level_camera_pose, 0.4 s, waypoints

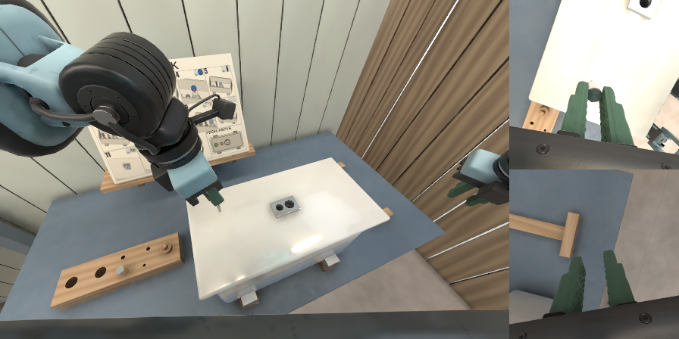R 469 334 228, 24 94 24, 73 -1 -69, 21. L -75 272 191, 20 97 11, 51 -1 -86, 14. Base. Head -1 47. Camera 617, 0 73 68, 100 0 0
R617584307524594524573499431021 L481568298520597511551499414014 B500500500 E500500

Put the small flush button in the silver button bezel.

R617583307524594524573499431021 L509566302522597508537500407001
